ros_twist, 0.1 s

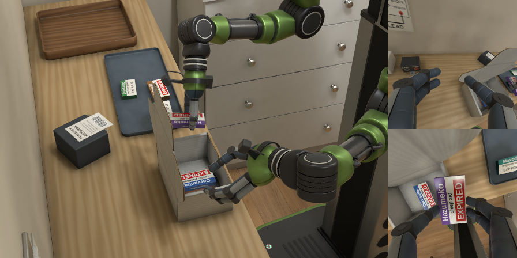R 443 -126 158, 7 -3 -100, -37 -93 0, 45, tips 0 -30 145, 12 31 146, -12 31 146. L 541 216 274, 70 -48 -52, -47 -87 17, 45, tips 0 32 145, 12 -30 147, -12 -30 147. Base. Camera 914 980 1114, -30 -71 -64, -91 41 -2

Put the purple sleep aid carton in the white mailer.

right_twist: {linear: {x: 0.057, y: 0.229, z: -0.010}, angular: {x: -0.05, y: 0.05, z: 0.49}}
right_gripper: {position: 0.030}
right_thumb: {thumb_x: 0.000, thumb_y: 0.000, thumb_z: 0.000}
right_index: {index_x: 0.000, index_y: 0.000, index_z: 0.000}
right_middle: {middle_x: 0.000, middle_y: 0.000, middle_z: 0.000}
left_twist: {linear: {x: 0.000, y: 0.000, z: 0.000}, angular: {x: 0.00, y: 0.00, z: 0.00}}
left_gripper: {position: 0.045}
left_thumb: {thumb_x: 0.000, thumb_y: 0.000, thumb_z: 0.000}
left_index: {index_x: 0.000, index_y: 0.000, index_z: 0.000}
left_middle: {middle_x: 0.000, middle_y: 0.000, middle_z: 0.000}
cmd_vel: {linear: {x: 0.000, y: 0.000}, angular: {z: 0.00}}
